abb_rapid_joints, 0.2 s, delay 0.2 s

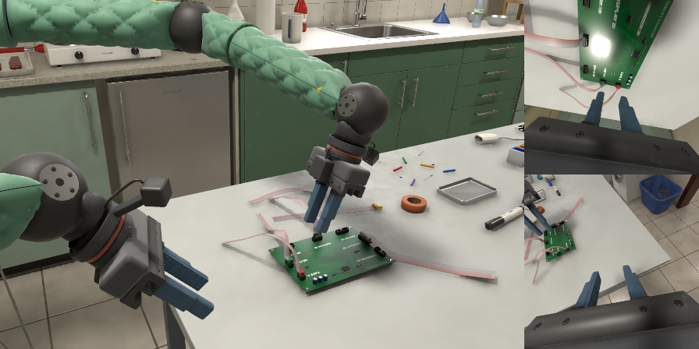R joints 96 65 -108 124 -133 47 -122, 762 -274 170, 66 24 -71, 34 -94 0, 41. L joints 87 20 -96 67 -69 85 78, 904 11 108, -29 -21 -93, 55 -83 1, 27. Torso joints 665. Camera 882 -697 536, -10 90 -43, 99 11 1
T_ROB_R: MoveAbsJ [95.6,65.3,-107.7,124.0,-133.2,46.9,-122.4], vmax, fine, tool0;
T_ROB_R: g_MoveTo 40.7;
T_ROB_L: MoveAbsJ [86.8,20.1,-96.4,66.8,-68.9,84.7,77.8], vmax, fine, tool0;
T_ROB_L: g_MoveTo 27.4;
Set_torso [665.2];

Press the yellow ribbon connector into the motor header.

T_ROB_R: MoveAbsJ [95.5,65.3,-107.7,123.9,-133.3,46.8,-122.4], vmax, fine, tool0;
T_ROB_L: MoveAbsJ [91.3,25.4,-101.4,75.6,-82.9,76.9,81.8], vmax, fine, tool0;
T_ROB_L: g_MoveTo 34.9;
